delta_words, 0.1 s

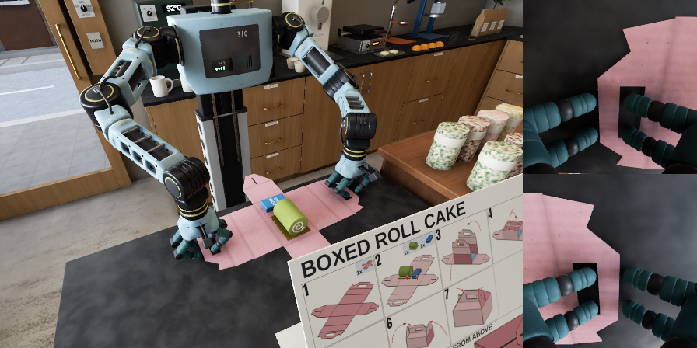R -157 530 420, 0 100 0, -89 0 -45, 22, tips 19 -19 109, 19 19 109, -19 19 109, -19 -19 109. L 234 530 619, 0 100 0, -89 0 -45, 23, tips 19 19 109, 19 -20 109, -19 -19 109, -19 20 109. Base. Camera 522, -2 59 81, 100 4 0

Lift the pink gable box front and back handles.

R down 2 tipaway 0 close 9t500505500i500495500m500495500r500505500 L down 3 tipaway 0 close 9t500495500i500505500m500505500r500495500
